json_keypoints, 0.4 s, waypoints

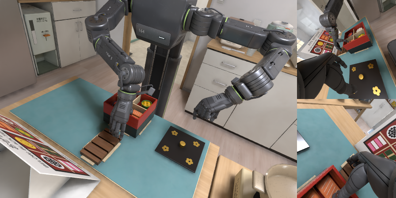R 523 145 803, -28 -5 -96, 94 21 -28, 81, tips 12 -10 102, 18 89 104, 4 89 105, -10 90 102, -24 87 86. L 396 390 896, 0 0 -100, -50 86 0, 34, tips 12 -7 105, 12 -72 105, 5 -36 63, -9 -34 55, -18 -33 50. Base. Camera 927 381 1281, -75 -31 -59, -48 86 17
{"right": {"points": [555.9, 151.6, 918.3, 475.4, 134.7, 817.5, 569.6, 155.9, 789.0], "thumb": [12.4, -10.2, 102.0], "index": [17.9, 89.1, 104.2], "middle": [3.5, 89.3, 105.3], "ring": [-10.3, 90.3, 102.0], "little": [-23.6, 86.7, 86.4]}, "left": {"points": [396.1, 389.4, 1016.4, 382.5, 413.1, 896.5, 409.8, 366.2, 896.4], "thumb": [12.2, -7.0, 104.7], "index": [12.4, -71.7, 105.2], "middle": [5.4, -36.3, 62.7], "ring": [-8.7, -33.8, 55.4], "little": [-18.2, -32.6, 49.9]}, "base": [0.0, 0.0, 0.000]}

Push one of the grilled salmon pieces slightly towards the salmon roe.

{"right": {"points": [555.4, 146.7, 915.7, 475.9, 129.9, 814.1, 570.3, 151.2, 786.5], "thumb": [11.4, -7.6, 102.3], "index": [17.7, 88.4, 104.0], "middle": [3.6, 89.5, 105.3], "ring": [-10.5, 89.5, 101.7], "little": [-23.6, 87.2, 86.1]}, "left": {"points": [396.6, 389.4, 1016.2, 382.9, 413.1, 896.3, 410.2, 366.2, 896.2], "thumb": [12.2, -7.1, 104.8], "index": [12.4, -71.9, 105.2], "ring": [-8.8, -33.7, 55.3], "little": [-17.9, -32.6, 50.0]}}
